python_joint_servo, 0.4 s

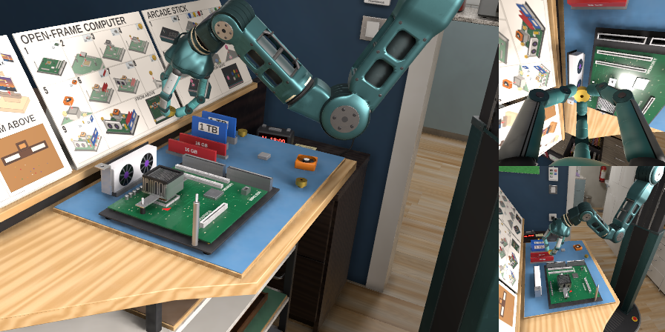R joints 10 20 111 -29 -80 -140, 559 -146 191, 33 -11 -94, -54 80 -28, 20, tips 0 -18 152, 16 9 152, -16 9 152. Torso joints 751. Base. Camera 478 946 563, -8 -91 -41, -100 5 7
arm.servo_j([0.177, 0.351, 1.937, -0.505, -1.402, -2.446])
arm.gripper.move(0.020)
arm.move_thumb(0.000, -0.018, 0.152)
arm.move_index(0.016, 0.009, 0.152)
arm.move_middle(-0.016, 0.009, 0.152)
torso.move(0.751)
base.move(0.000, 0.000, 0.000)

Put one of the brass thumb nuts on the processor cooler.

arm.servo_j([-0.018, 0.449, 1.737, -0.553, -1.524, -2.366])
arm.gripper.move(0.005)
arm.move_thumb(0.000, -0.008, 0.148)
arm.move_index(0.003, 0.001, 0.146)
arm.move_middle(-0.003, 0.001, 0.145)
